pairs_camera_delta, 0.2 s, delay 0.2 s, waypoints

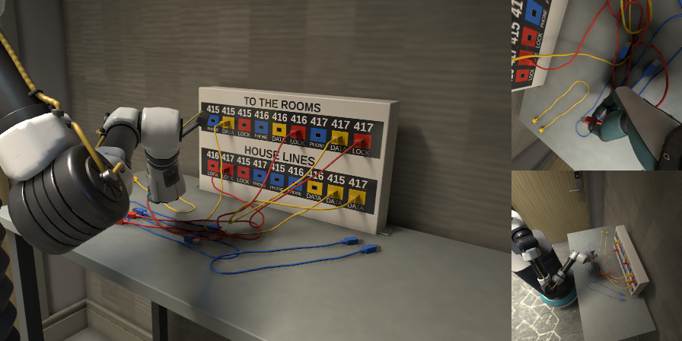R -221 31 945, -56 12 82, 45 87 18, 2, tips 15 33 125, 16 57 126, 7 44 66, -10 42 59, -22 41 53. Base. Camera 1219, 3 -97 -26

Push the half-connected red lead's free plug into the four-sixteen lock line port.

position x=+0 y=-20 z=+36 rotation rx=+5.9 ry=+13.6 rz=+20.4 grip=-1 thumb thumb_x=+1 thumb_y=+8 thumb_z=-2 index index_x=+1 index_y=-8 index_z=-2 middle middle_x=+0 middle_y=+0 middle_z=-1 ring ring_x=+0 ring_y=+0 ring_z=+0 little little_x=+1 little_y=+0 little_z=-1 | base forward=+0 left=+0 turn_left=+0.0
